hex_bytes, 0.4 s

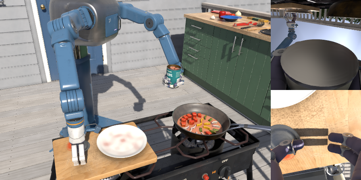R -201 599 614, 1 100 -3, 20 -3 -98, 43, tips 0 -31 130, 12 30 130, -12 29 130. L 187 520 1061, -29 -2 -96, 96 0 -29, 17, tips 0 25 142, 12 -10 142, -12 -9 142. Camera 1394, 0 46 89, 100 0 0

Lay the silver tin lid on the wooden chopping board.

8007F27FF800800800A3A800800800800800800800800800800800800800800800FC2800800800800800800800800800
